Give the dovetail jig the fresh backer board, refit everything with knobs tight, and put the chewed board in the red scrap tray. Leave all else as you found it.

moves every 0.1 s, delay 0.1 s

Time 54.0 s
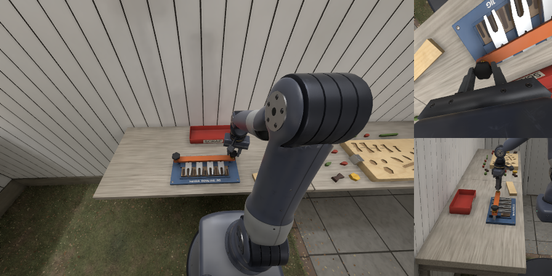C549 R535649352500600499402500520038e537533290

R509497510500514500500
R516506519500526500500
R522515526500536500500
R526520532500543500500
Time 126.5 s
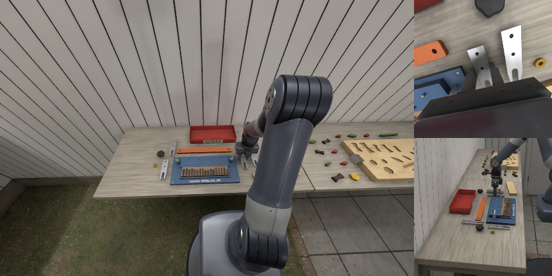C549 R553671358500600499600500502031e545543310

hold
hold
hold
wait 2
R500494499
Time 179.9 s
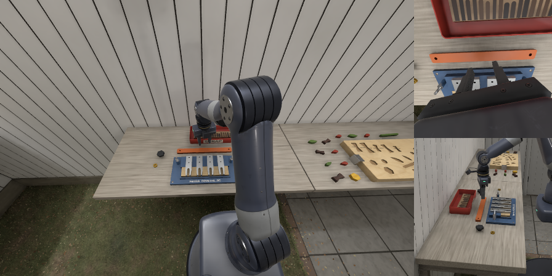C549 R499652373500600499596500528044e521543308

R500502500
R501500499500500500500
hold
hold
hold
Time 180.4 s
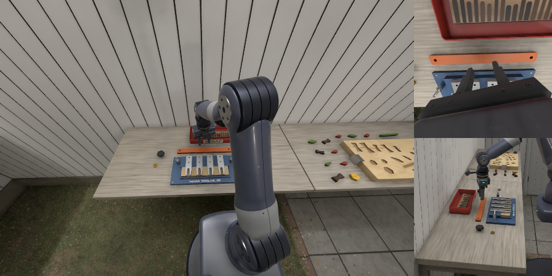C549 R499653374501600499596500528044e521544309

hold
R501499500500492500500
R501500499500482500500
R501500499500469500500
R501500499500459500500
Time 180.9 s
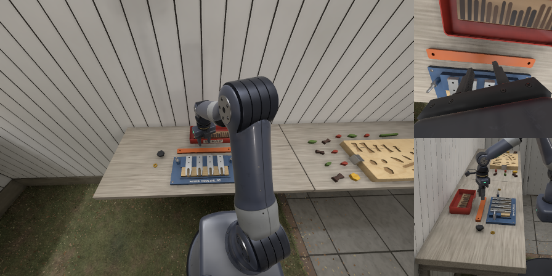C549 R499653373501600499589500546044e521544309

R501500499500453500500
R501501499500452500500
R500502499500452500500
R501505499500456500500
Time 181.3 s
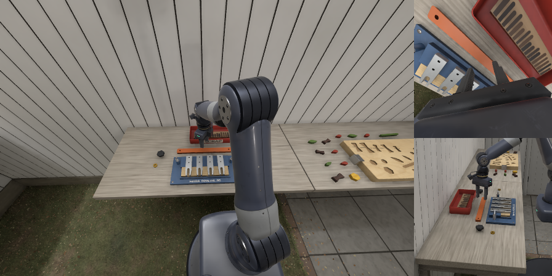C549 R499654373501600499539500592044e521544309

R501516499500468500500
R501527500500481500500
R500531500500491500500
R501528499
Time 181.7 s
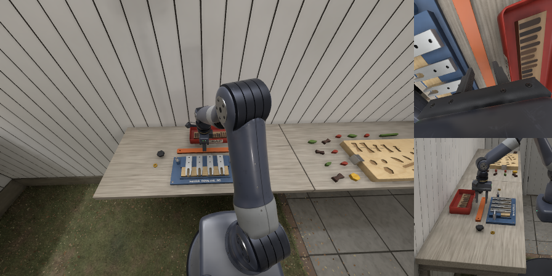C549 R499662373501600499498501600044e520547313

R501522499
R501515499500501501460
R501507499500500501460
R501501499500500500460
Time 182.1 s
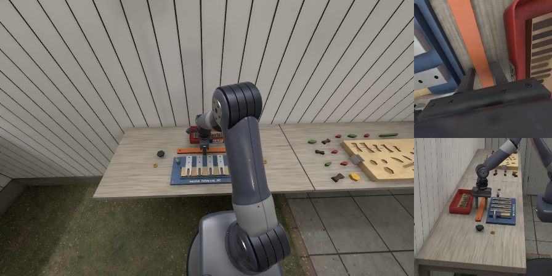C549 R499671373500600499498501600037e518551318

R500499499500500500467
hold
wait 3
R501492500
R501483499
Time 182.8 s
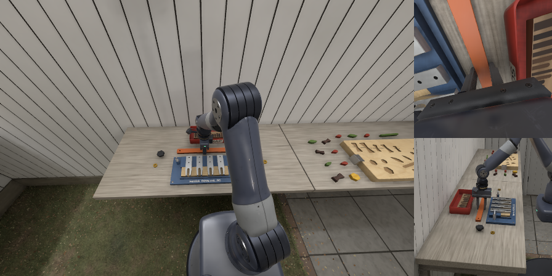C549 R499671373500600499497501600030e518551318

R501469496
R501458490
R501459475
R502468460
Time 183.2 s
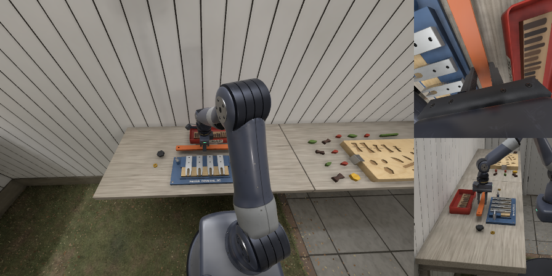C549 R499660371500600499497501600030e520546311

R502477457
R502482461
R502493474
R501501486
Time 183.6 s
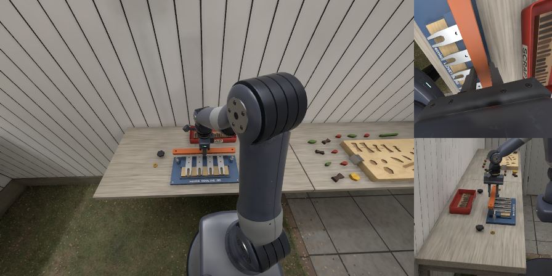C549 R499649355500600499497501600030e524536295

R501503495
R501501499
hold
hold
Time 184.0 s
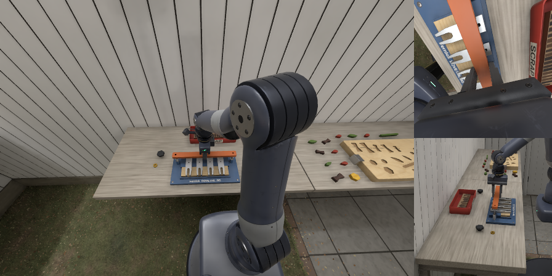C549 R499650351500600499497501600030e524536293

hold
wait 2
R501503499
R502508499
R502510499
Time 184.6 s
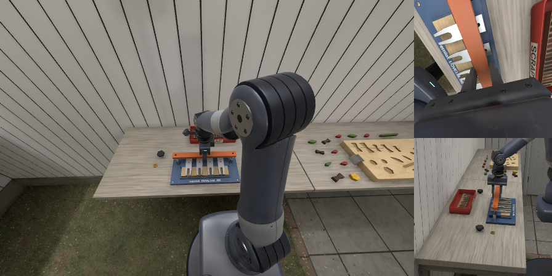C549 R499652351500600499497501600030e524536294

R502509499
R501505499
hold
hold
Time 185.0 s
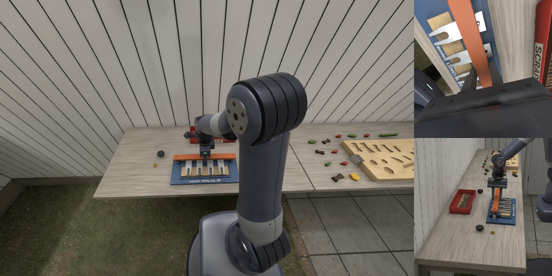C549 R500655351500600499497501600030e523537296

hold
R501503500
R501508500
R501510499
R501508499
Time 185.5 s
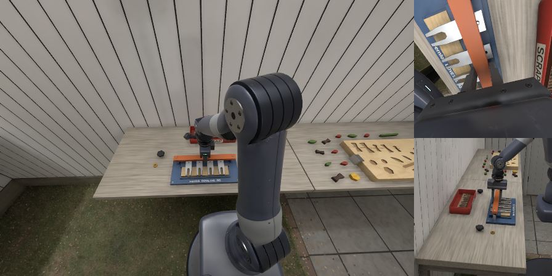C549 R500658351500600499497501600030e523538297

R501504499
R501501499
hold
hold
R501501499500500500514
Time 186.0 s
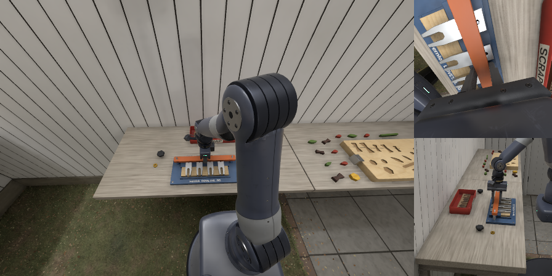C549 R499660351500600499497501600030e522538299

hold
hold
hold
hold
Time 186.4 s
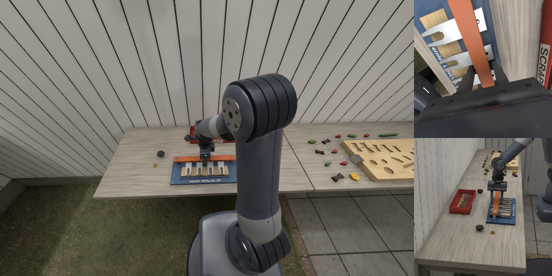C549 R500660351500600499497501600044e522538299

hold
R502494500
R504487500500501500500
R515482500500505500500
R528482500500510500500
R542488501500515500500
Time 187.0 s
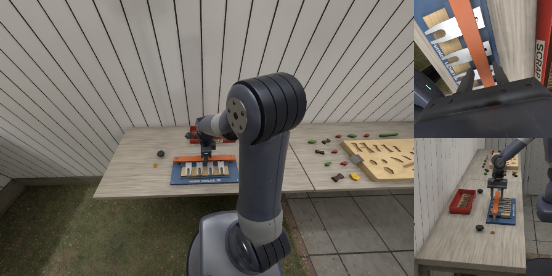C549 R502655351500600499500501600044e524537296

R550497502500518500497
R555502501500519499500
R555502501500519499500
R556502501500520499500
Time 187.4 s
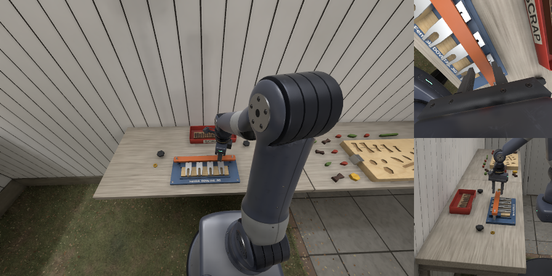C549 R522653352500600499525501597041e532535293

R554502502500520499500
R555502502500520499500
R555502502500519499497
R555502501500519499500
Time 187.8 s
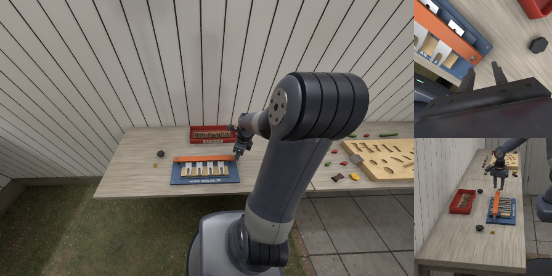C549 R546654352500600499553501585041e540535294

R554502501501519499500
R554503502501519499500
R552506502500519499500
R543516501500515499500
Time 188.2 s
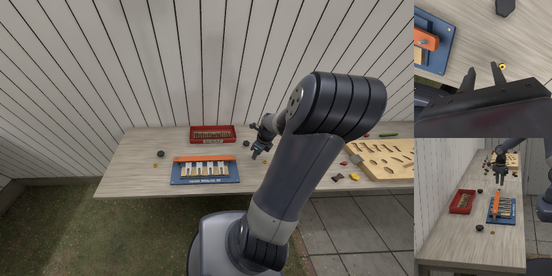C549 R569655353500600500575500567038e549536296

R531525501500511499500
R516524500500506500500
R506517500
R501508500
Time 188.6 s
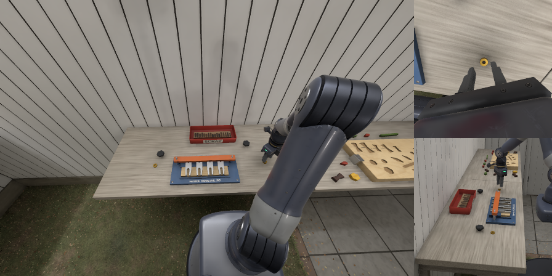C549 R583664353500600499585501553038e558541303

hold
hold
hold
hold
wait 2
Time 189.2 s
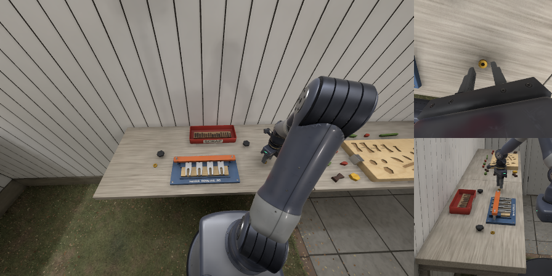C549 R583666353500600499585500552038e558542304

R500505500
R499511500
R499513500
R500512500
R500507499
